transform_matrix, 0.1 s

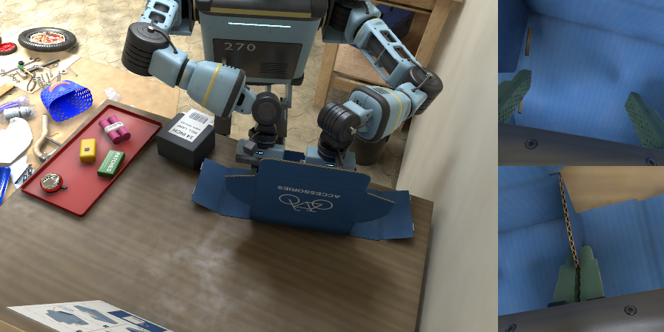R 575 7 43, 46 -7 -88, -15 -99 0, 2. L 586 170 56, 17 -2 -99, -14 -99 0, 104. Base. Camera 1291 -36 906, -68 2 -73, -2 100 5
right matrix: 0.874 -0.145 0.464 0.575 -0.129 -0.989 -0.068 0.007 0.469 0.000 -0.883 0.043; gripper: 0.002
left matrix: 0.976 -0.135 0.170 0.586 -0.133 -0.991 -0.023 0.170 0.172 0.000 -0.985 0.056; gripper: 0.104
base: 0.000 0.000 0.000

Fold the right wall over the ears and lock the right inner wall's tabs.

right matrix: 0.880 -0.143 0.454 0.576 -0.128 -0.990 -0.064 0.007 0.458 -0.001 -0.889 0.037; gripper: 0.000
left matrix: 0.986 -0.035 0.162 0.581 -0.033 -0.999 -0.014 0.176 0.163 0.008 -0.987 0.101
